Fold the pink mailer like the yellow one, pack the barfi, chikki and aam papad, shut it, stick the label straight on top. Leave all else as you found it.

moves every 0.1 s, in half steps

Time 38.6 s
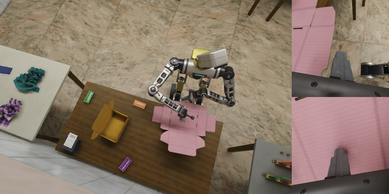C571 R562916337518598497479501402000e494858380 L560918381424564489520539590000e666914377

L488546475465500507500e517530562
L490542477467500507500e518524556
L495526486480500504500e511512535
hold
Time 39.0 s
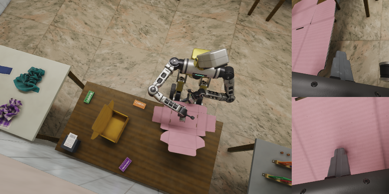C571 R562916337518598497479501402000e494858380 L558926377421556476517559579000e669919388

hold
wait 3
L498502496
hold
hold
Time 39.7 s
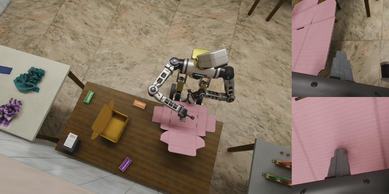C571 R562916337518598497479501402000e494858380 L558926376421556476517559579000e669919388

L500496496
L499470486508500499500e480504494
L500444476516500495500e460510493
L504438476527500494500e453506484
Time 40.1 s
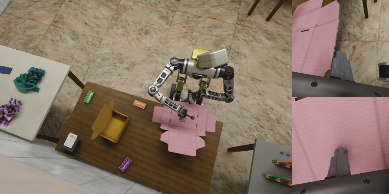C571 R562916336518598497479501402000e494858380 L558920375422559480518554582000e665920387

L511446469531498492500
L521456464535498491500
L532464456537498491500
L542470449537500493500
